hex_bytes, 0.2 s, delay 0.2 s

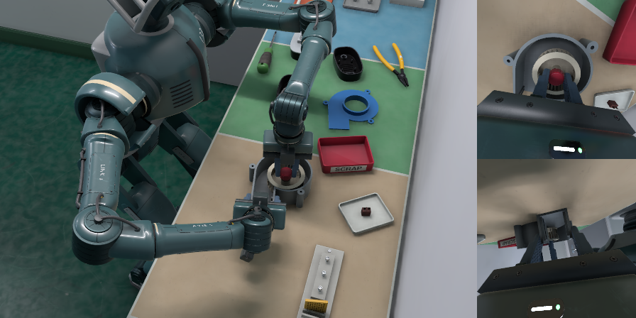R 36 1016 752, 10 57 81, -99 0 12, 55. L 95 1007 831, 0 100 1, 100 0 -9, 28. Base. Camera 1062, -2 76 65, 100 2 0

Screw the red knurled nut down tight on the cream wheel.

8008008008008008008DC8007FF8007EB80281BA87800800800
